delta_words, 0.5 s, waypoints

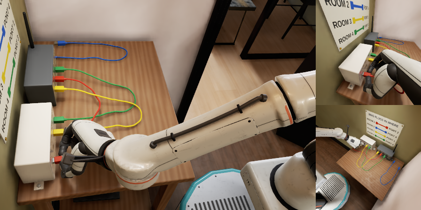R -146 670 338, -52 84 -12, -22 1 98, 2, tips 22 50 154, 26 81 157, 9 64 89, -15 61 79, -32 60 72. Base. Camera 717, 12 76 64, 99 -16 0

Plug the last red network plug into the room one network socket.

R left 11 up 1 near 5 tipaway 0 close 2t504515493i503483491m500500499r500500499l501500500 B500500500
